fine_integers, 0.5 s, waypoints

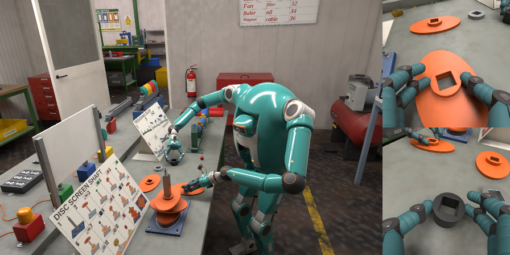R 429 -287 808, 36 79 -49, 93 -33 15, 45, tips 0 -27 144, 12 39 147, -12 32 148. L 475 -16 806, 54 -68 -50, -82 -55 -15, 47, tips 0 30 146, 12 -39 147, -12 -31 148. Base. Camera 955 964 1580, -43 -82 -38, -88 47 -4
42866,-28701,80800,-18681,-14532,-12259,4476,0,-2675,14420,1151,3866,14660,-1152,3158,14840,47544,-1607,80604,21089,-12454,13233,4731,0,2974,14627,1152,-3870,14674,-1151,-3063,14750,0,0,0

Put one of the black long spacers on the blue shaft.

42910,-28509,83008,-18682,-14527,-12253,3012,0,-1585,14101,1152,3811,14658,-1151,1717,14551,47616,-1472,80292,21182,-12470,13204,3159,0,2093,14522,1152,-3841,14671,-1151,-1722,14530,13,12,1
